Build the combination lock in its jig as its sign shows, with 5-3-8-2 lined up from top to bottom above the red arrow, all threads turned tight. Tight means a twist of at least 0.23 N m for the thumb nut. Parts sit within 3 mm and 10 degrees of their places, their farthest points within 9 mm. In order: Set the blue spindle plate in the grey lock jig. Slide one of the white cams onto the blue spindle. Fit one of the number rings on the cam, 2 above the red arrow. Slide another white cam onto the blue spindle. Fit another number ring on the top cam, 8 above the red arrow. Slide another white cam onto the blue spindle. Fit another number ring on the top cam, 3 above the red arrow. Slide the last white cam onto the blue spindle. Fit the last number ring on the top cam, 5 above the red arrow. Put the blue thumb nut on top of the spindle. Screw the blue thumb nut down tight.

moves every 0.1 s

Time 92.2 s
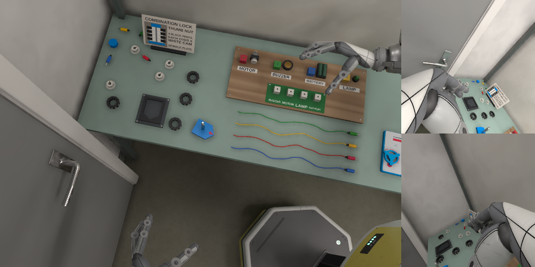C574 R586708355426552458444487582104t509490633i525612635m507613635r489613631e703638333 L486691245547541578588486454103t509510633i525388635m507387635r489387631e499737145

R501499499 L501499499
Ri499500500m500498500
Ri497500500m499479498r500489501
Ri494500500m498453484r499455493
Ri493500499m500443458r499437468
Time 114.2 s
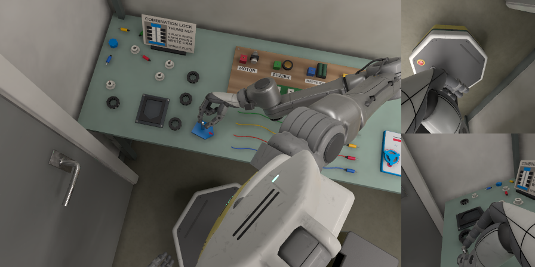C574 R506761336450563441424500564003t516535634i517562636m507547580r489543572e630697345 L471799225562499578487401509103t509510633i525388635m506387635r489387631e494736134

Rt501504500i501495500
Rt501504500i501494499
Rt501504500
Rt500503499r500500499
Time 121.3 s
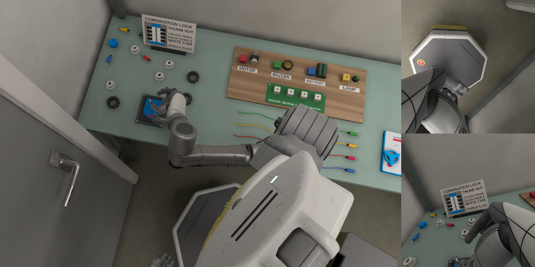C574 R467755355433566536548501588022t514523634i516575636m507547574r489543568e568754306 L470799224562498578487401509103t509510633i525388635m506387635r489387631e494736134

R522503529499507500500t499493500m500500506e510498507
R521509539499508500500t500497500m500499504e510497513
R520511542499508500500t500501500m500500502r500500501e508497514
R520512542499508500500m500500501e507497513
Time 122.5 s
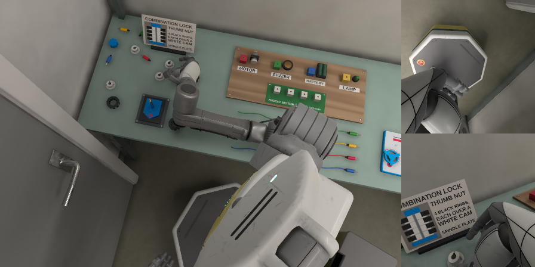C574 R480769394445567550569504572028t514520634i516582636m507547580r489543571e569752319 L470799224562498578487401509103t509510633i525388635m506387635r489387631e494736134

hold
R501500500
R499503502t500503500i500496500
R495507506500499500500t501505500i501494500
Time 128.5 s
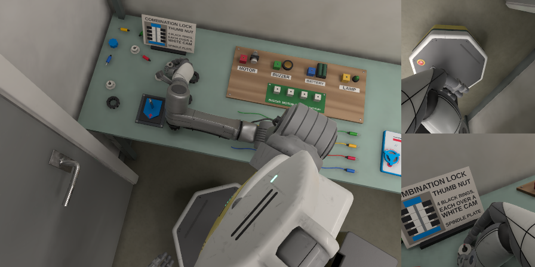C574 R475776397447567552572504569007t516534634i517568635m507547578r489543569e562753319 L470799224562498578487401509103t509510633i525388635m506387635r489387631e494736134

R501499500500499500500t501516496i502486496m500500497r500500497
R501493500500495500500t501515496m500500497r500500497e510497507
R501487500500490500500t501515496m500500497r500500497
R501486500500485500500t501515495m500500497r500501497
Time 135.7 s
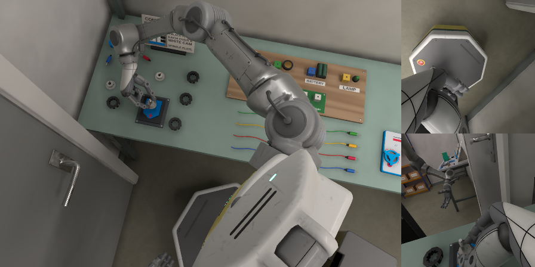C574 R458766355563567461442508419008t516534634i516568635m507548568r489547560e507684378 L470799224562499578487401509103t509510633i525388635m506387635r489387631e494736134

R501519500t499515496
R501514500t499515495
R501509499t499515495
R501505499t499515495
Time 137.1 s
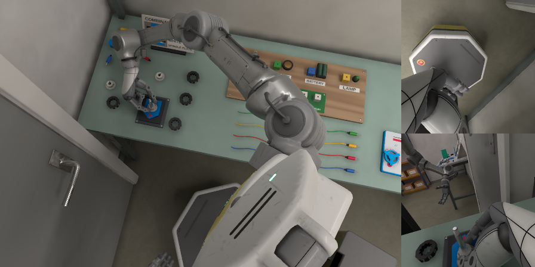C574 R458772355562568462442508419011t515531634i517569636m507548568r489547560e506689375 L470799225562498578487401509103t509510633i525388635m506387635r489387631e494736134

R499495501501500501500t499496500i499505500m500500501
R494490504t499493500i500507500m500500502r500498505
R492484506500504501500t499490500i500510500m500499508
R494478505500511501500t498489500i500510500m500500506r500499506
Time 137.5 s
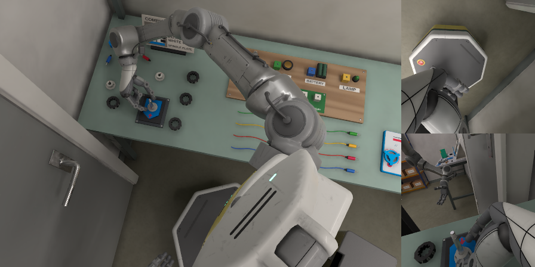C574 R456768357561569461440508420022t514525634i516577636m507548571r489545564e506687376 L470799224562498578487401509103t509510633i525388635m506387635r489387631e494736134

R497474504499517500500t498489500i500510500m500500507r500499506e522477519
R500474504499519500500t498489500i500510500m500500506r500499505
R502476503500519500500t499492500i500509500r500499504
R502478502500519501500
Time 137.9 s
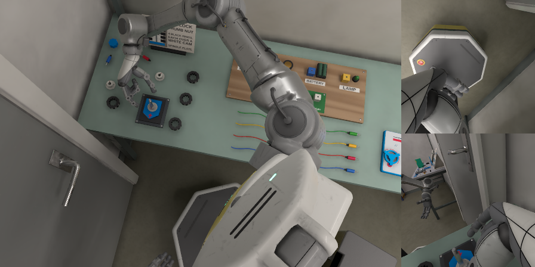C574 R455758358549569447422508438041t512511635i516590636m507547579r489544570e518676385 L470799225562498578487401509103t509510633i525388635m506387635r489387631e494736134

R505480501499519501500
R509483499499519501500
R513487498500519501500
R517491496499519500500
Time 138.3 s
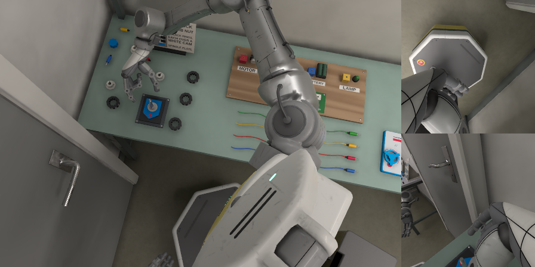C574 R457751357531570436408507462044t512510634i516593636m507547580r489544571e535669391 L470799225562498578487401509103t509510633i525388635m506387635r489387631e494736134

R520494494499519500500
R522496493500519501500
R524498492500519501500
R526499491499519501500
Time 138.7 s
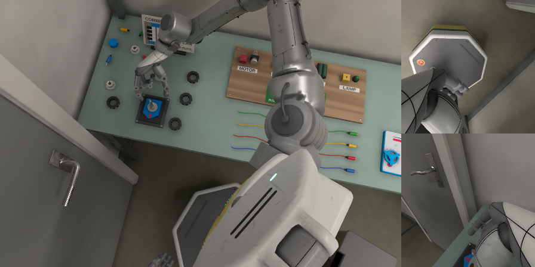C574 R465749355512570429401506490044t512510634i516593636m507547580r489544571e554665393 L470799225562498578487401509103t509510633i525388635m506387635r489387631e494736134

R526499491499519501500
R525499491500519500500
R525500490500519500500
R525500490500519501500
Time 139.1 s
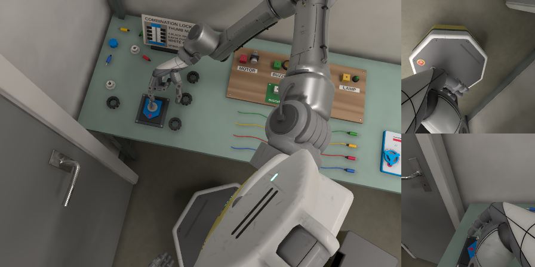C574 R475749351491570429402506518044t512510634i516593636m507547580r489544571e575665390 L470799225562498578487401509103t509510633i525388635m506387635r489387631e494736134

R524500490500518501500
R522500491500517501500
R521501491500516500500
R520503491500517500500
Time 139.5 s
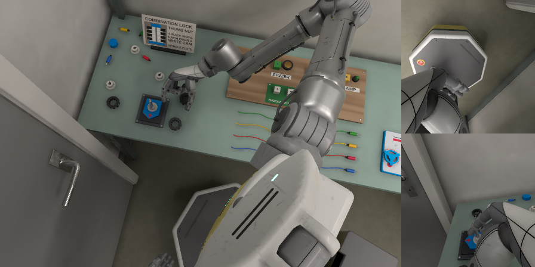C574 R484749348473570433409506542044t512510634i516593636m507547580r489544571e596673382 L471799225562499578487401509103t509510633i525388635m506387635r489387631e494736134

R518505490500518501500
R516507491500519501500
R513510493500519501500
R508513493500519501500
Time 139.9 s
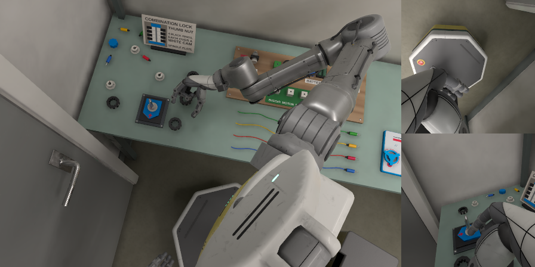C574 R490752345456570443424505565044t512510634i516593636m507547580r489544571e614689367 L471799225562499578487401509103t509510633i525388635m506387635r489387631e494736134

R505516493500519501500
R502519493500519501500
R499521494500519501500
R496522494500519500500
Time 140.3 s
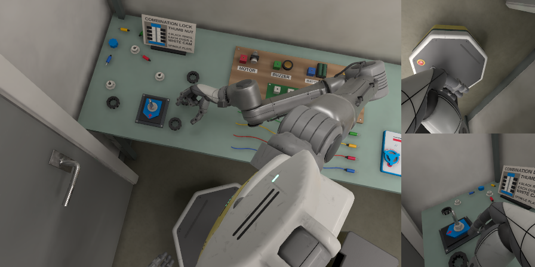C574 R490760344441569458445504583044t512510634i516593636m507547580r489544571e621711346 L471799225562499578487401509103t509510633i525388635m506387635r489387631e494736134

R495522494500519500500
R495520495501517500500
R496516496501513500500
R498508497500507500500
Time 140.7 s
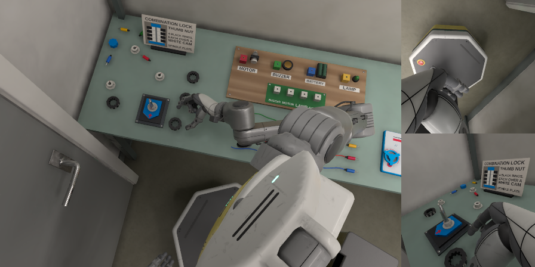C574 R488768343433569474467504594044t512510634i516593636m507547580r489544571e618728324 L470799224562499578487401509103t509510633i525388635m506387635r489387631e494736134

R500503499
hold
hold
hold
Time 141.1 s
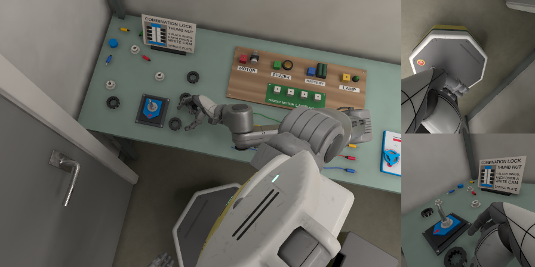C574 R488769343433569475469504595044t512510634i516593636m507547580r489544571e617730322 L470799224562499578487401509103t509510633i525388635m506387635r489387631e494736134

hold
R500499500
R499499501
hold
hold
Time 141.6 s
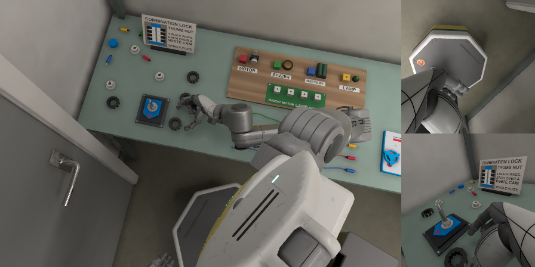C574 R488769343433569475469504595044t512510634i516593636m507547580r489544571e617730323 L470799224562498578487401509103t509510633i525388635m506387635r489387631e494736134

R500501499t500497500i500501500
R496505498t500500499i500497500
R491510496
R487513495t500502500i500496500
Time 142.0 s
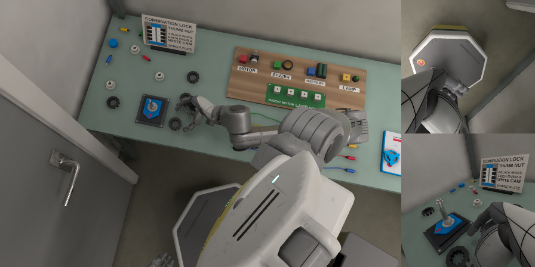C574 R486771342433569475468504595044t512509634i516591636m507547580r489544571e615732321 L471799224562499578487401509103t509510633i525388635m506387635r489387631e494736134

R486514495t501504500i500496500
R489511496i500496499
R493507497i500496500
Rt501503500i500495500
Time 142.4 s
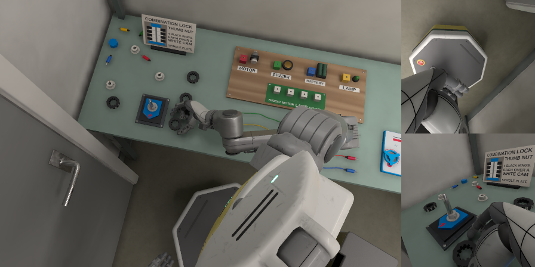C574 R481776340433569475469504595038t512513634i516586635m507547580r489544571e610736319 L470799224562498578487401509103t509510633i525388635m506387635r489387631e494736134

Ri500495500
Ri500495500
Rt500502500i500495500
Rt501503500i500495500
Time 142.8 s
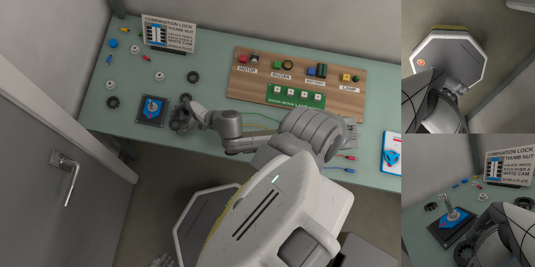C574 R481776340433569475469504595032t513515634i516580635m507547580r489544571e610737319 L470799224562498578487401509103t509510633i525388635m506387635r489387631e494736134

Rt501503500i500495500
Rt501504500i500495500
Rt500503500i500496499
Rt500512499i501489498m500500498r500500498
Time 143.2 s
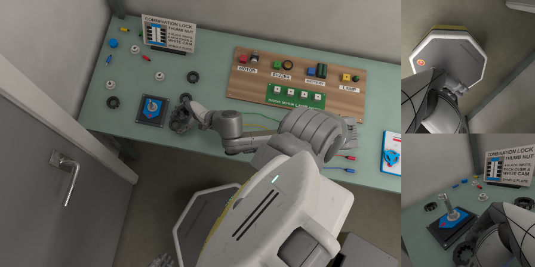C574 R481776340433569475469504595028t513517634i516576635m507547580r489544571e610737319 L470799224562498578487401509103t509510633i525388635m506387635r489387631e494736134

Rt501520497i502482495m500500496r500500497
Rt502522496i503480494r500500497
Rt502524495i503478494m500500497r500500497
R500498500t502523495m500500497r500500497
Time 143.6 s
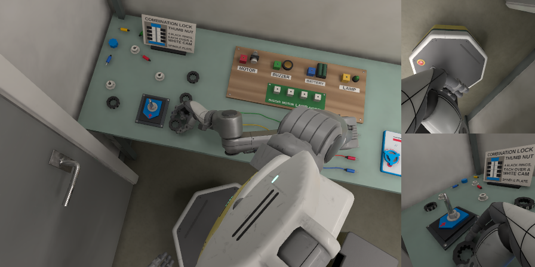C574 R481776340433569475469504595026t513519634i517575635m507548575r489544567e610737319 L470799224562498578487401509103t509510633i525388635m506387635r489387631e494736134

R499487501t501523495m500500497r500500497
R497475503500499500500t502523496m500500497r500500497
R492464507500498500500t502522496m500500497r500501497
R486458511500497500500t502523495m500500497r500501497e488491540
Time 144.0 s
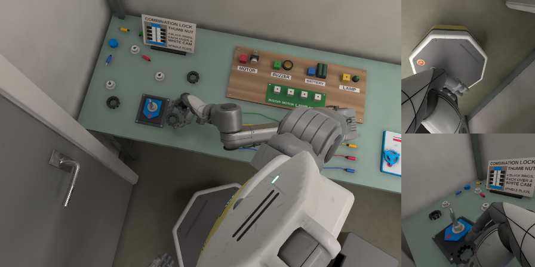C574 R478764342433569473467504594026t513519634i517575635m507548571r489544563e609735325 L470799224562498578487401509103t509510633i525388635m506387635r489387631e494736134

R479458516500497500500t502523495m500500497r500501497e480491547
R474464520500497500500t502523495m500501497r500501498e473491547
R470477524499498500500t502523495e469494541
R469489524499498500500t502523495r500502499e469496532
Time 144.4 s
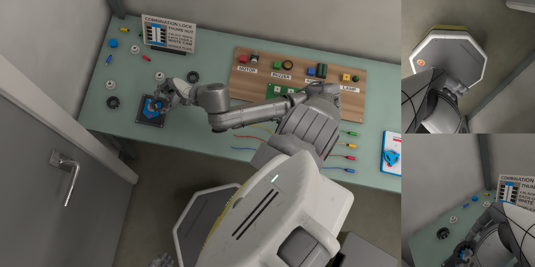C574 R466752351434569470463505593027t513519634i517575635m507549568r489546561e598731344 L470799225562498578487401509103t509510633i525388635m506387635r489387631e494736134

R475497520500498500500t502523495e475498522
R483499514t502523495e483498513
R492499507t502523495e491500506
Rt502523495
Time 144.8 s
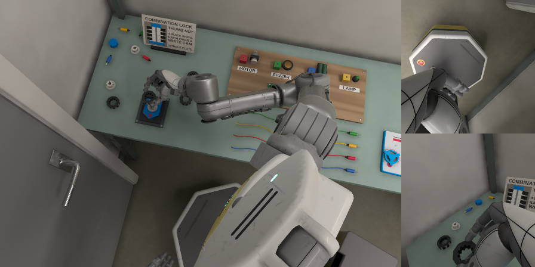C574 R460752356435569469462505592027t513519634i517575635m507549568r489547560e590731351 L470799225562498578487401509103t509510633i525388635m506387635r489387631e494736134

Rt502523495
Rt502523495
Rt502523495
Rt502523495
R501500499t502523495
Rt502523495
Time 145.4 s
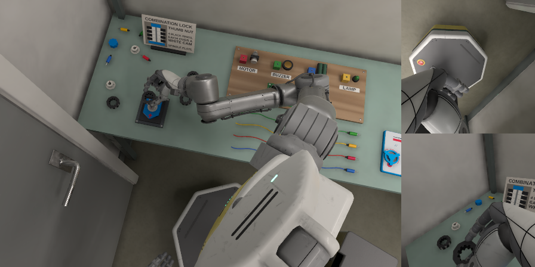C574 R460752356435569469462505592027t513519634i517575635m507549568r489547560e590731351 L470799225562498578487401509103t509510633i525388635m506387635r489387631e494736134

Rt502523495
R501499499t502523495
Rt502523495
Rt502523495
R501504499t502523495
R501513498500501499500t502523495
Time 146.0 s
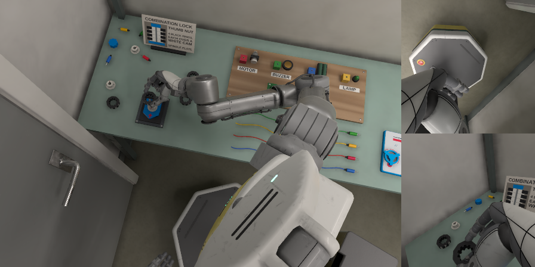C574 R460754356435569469462505592027t513519634i517575635m507549568r489547560e590731350 L470799225562498578487401509103t509510633i525388635m506387635r489387631e494736134

R501521498t502523495
R501525499t502523495
R501524500t502523495
R501520500t502523495e500505492
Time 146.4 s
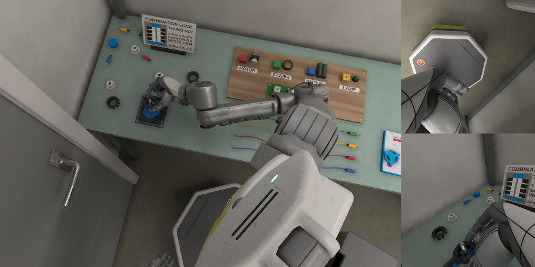C574 R460764355435570470463506593027t513519634i517575635m507549568r489547560e590735345 L470799225562499578487401509103t509510633i525388635m506387635r489387631e494736134

R501513499t502523495
R501505500t502523495
R501500500t502523495
Rt502523495
Rt502523495
Rt502523495
Rt502523495
Rt502523495
Rt502523495
Rt502523495
Rt502523495
Rt502523495
Rt502523495
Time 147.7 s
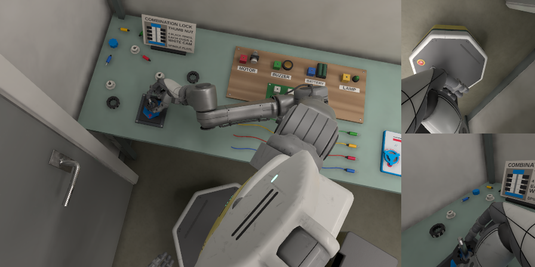C574 R460766355435570470463506593027t513519634i517575635m507549568r489547560e590736343 L470799225562498578487401509103t509510633i525388635m506387635r489387631e494736134

R501501500499500500500t502523495
R501503501498499501500t502523495
R501504501498499501500t502523495
R501505500499499500500t502523495
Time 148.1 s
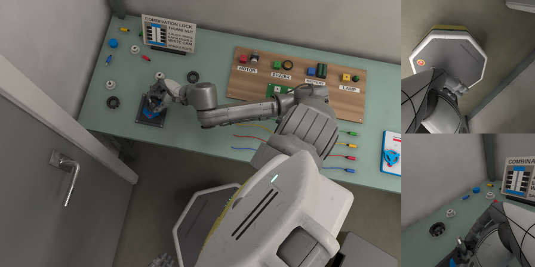C574 R460768356435569467462507592027t513519634i517575635m507549568r489547560e591735344 L470799225562498578487401509103t509510633i525388635m506387635r489387631e494736134

R501505499t502523495
R501505499t502523495
R501505499t502523495
R501504500t501523495
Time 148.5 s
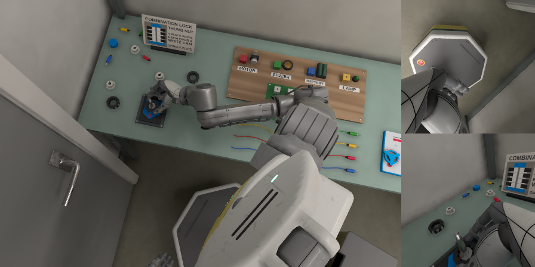C574 R460770356435569467461508592027t513519634i517575635m507549568r489547560e590736343 L470799225562498578487401509103t509510633i525388635m506387635r489387631e494736134

R501502500t501523495
Rt501523495
Rt501523495
Rt501523495
Rt501517497i502483496
Rt500506499i500494499
R501499499500500499500t500499500i500501500
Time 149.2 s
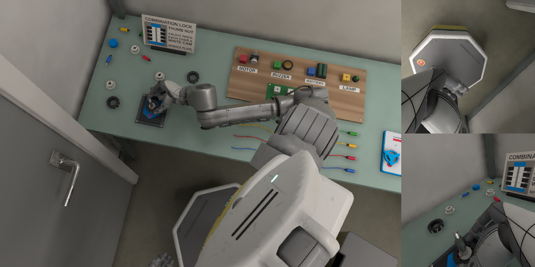C574 R460771356435569467461508592027t513519634i517576636m507549568r489547560e590736343 L470799225562498578487401509103t509510633i525388635m506387635r489387631e494736134

R501499499501500499500
R500499500501500499500
R500499500501500499500t500499500i500501500
R501498500500500499500t499497500i500503500
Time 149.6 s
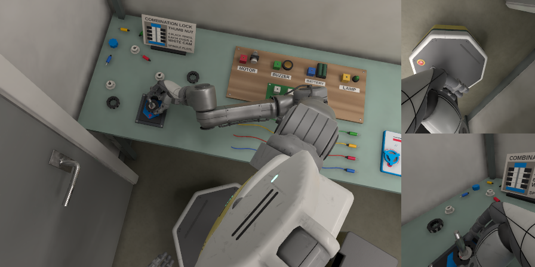C574 R460771356436570468462507592030t513517634i517578636m507549568r489547560e590736343 L470799225562498578487401509103t509510633i525388635m506387635r489387631e494736134

R505494501500500499500t499494500i500509500m500499504r500498503
R509488503i500510500m500499506r500497507
R511478504500505500500t500498500i500507500m500500506r500497507e508495502
R509469503500511501500t500501500m500500507r500499506e502502495
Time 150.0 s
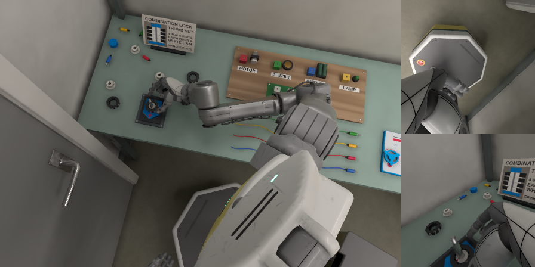C574 R463766357436571470464508593040t512512634i517587636m507548574r489544566e592734345 L470799225562498578487401509103t509510633i525388635m506387635r489387631e494736134

R503462502501517501500m500500506r500500504e490513487
R495461504501522501500t500502500m500499504r500500503e472523481
R480475508501524502500e452529478
R465492512501524502500m500500501e436530478
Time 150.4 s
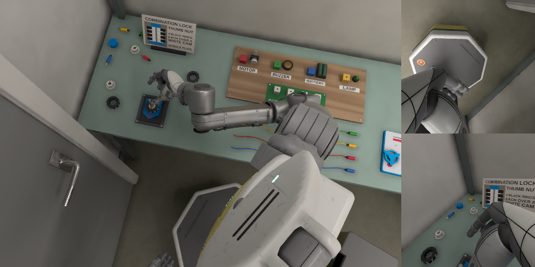C574 R460752360429569490492506600038t512514634i517588636m507547579r489544571e582742338 L471799224562498578487401509103t509510633i525388635m506387635r489387631e494736134

R457504514501523501500e429525478
R455510514501522501500e430517480
R455514514502522501500e432510481
R457517514502522501500e434505482
